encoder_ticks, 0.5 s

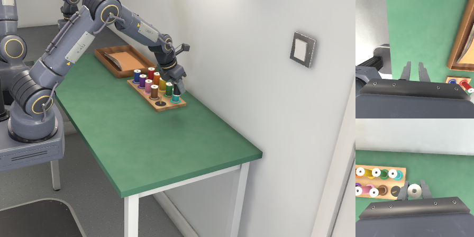R joints -15 42 -7 87 -29 30 19, 623 -126 895, 45 7 -89, 15 -99 0, 28. L joints 13 5 -4 114 -22 58 -96, 351 349 933, 0 0 -100, 100 0 0, 20. Torso joints 458. Base. Camera -162 -1472 1617, 44 76 -48, 88 -48 6
1875,2522,1967,3035,1722,2395,2269,28,2200,2100,2005,3341,1794,2703,958,20,458,0,0,2048

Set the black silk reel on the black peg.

1804,2549,1971,3057,1709,2373,2297,23,2200,2100,2005,3341,1794,2703,958,20,458,0,0,2048
